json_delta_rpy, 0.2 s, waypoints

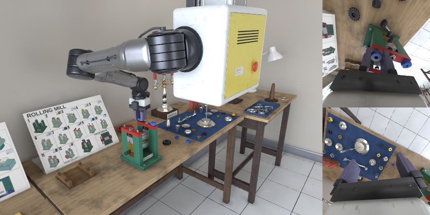R 327 -422 320, -31 -21 -93, -57 82 0, 94. L 436 -16 203, 0 0 -100, -98 -20 0, 26. Base. Camera -376 710 625, 64 -70 -32, -74 -67 -2

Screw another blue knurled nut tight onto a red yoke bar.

{"left": {"position": {"x": 0.1, "y": 0.2, "z": 0.2}, "rotation": {"roll": -0.2, "pitch": -0.3, "yaw": 0.1}, "grip": 0.44}, "base": {"forward": 0.0, "left": 0.2, "turn_left": 0.0}}
